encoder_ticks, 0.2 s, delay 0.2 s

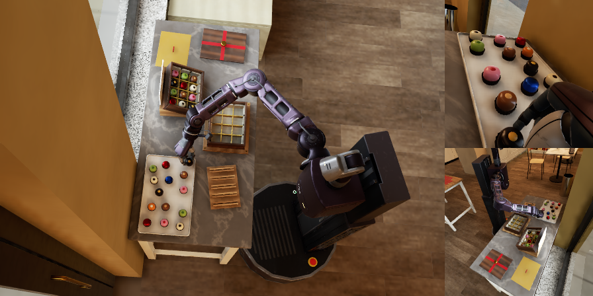R joints 81 69 -103 89 125 -38 -26, 486 -267 850, -19 33 -93, 87 50 0, 12, tips 13 22 105, 12 57 106, 6 37 58, -8 34 52, -18 33 47. Torso joints 626. Base. Camera 610 319 2683, -14 -32 -94, -98 20 8
2967,2834,877,3062,3472,1611,1757,12,13,22,105,12,57,106,6,37,58,-8,34,52,-18,33,47,626,0,0,2048

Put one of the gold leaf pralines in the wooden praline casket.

3000,2849,881,3083,3450,1585,1795,0,13,28,104,13,51,105,6,37,58,-8,35,51,-17,33,47,626,0,0,2048
